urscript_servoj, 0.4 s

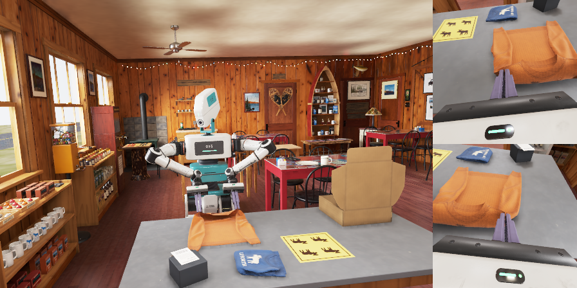R joints 93 27 -125 123 -158 78 121, 510 -110 66, 77 0 -64, -4 -100 -4, 4. L joints 96 27 -128 123 -158 76 123, 510 116 65, 76 0 -64, 3 -100 4, 4. Torso joints 355. Base. Camera 2109 -195 672, -98 12 -13, 13 99 -4
servoj([1.6213, 0.4776, -2.1734, 2.1414, -2.7556, 1.3668, 2.1118]) # right
rq_move(248) # right
servoj([1.6725, 0.4729, -2.2310, 2.1490, -2.7494, 1.3253, 2.1490]) # left
rq_move(248) # left
set_torso([0.355])
set_base([0.000, 0.000, 0.0000])

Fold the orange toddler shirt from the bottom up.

servoj([1.6191, 0.4781, -2.1747, 2.1474, -2.7599, 1.3720, 2.1146]) # right
rq_move(255) # right
servoj([1.6670, 0.4743, -2.2328, 2.1563, -2.7610, 1.3340, 2.1553]) # left
rq_move(255) # left
